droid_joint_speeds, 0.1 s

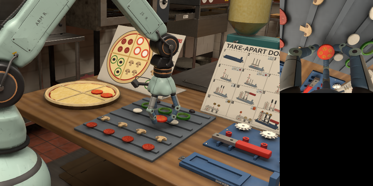R joints 22 25 106 4 42 -27, 437 -180 53, 1 0 -100, 100 4 1, 45, tips 0 -31 146, 26 14 146, -27 14 146. Torso joints 289. Base. Camera -391 -812 500, 71 62 -33, 67 -74 3

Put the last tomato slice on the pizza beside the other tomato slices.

[-0.49, -0.03, -0.03, -0.10, 0.03, 0.78, 0.80, 0.000, 0.000, 0.000, 0.000, 0.000, 0.000, 0.000, 0.000, 0.000, 0.000, 0.000, 0.000, 0.00]
